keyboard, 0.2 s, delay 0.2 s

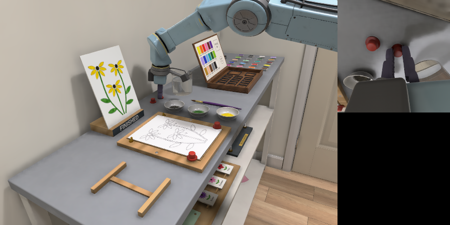R -50 337 851, -9 99 11, 7 -10 99, 14. Camera 355, -2 44 90, 100 5 0

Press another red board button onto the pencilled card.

> a6 r16 s27 k1 e2 x14
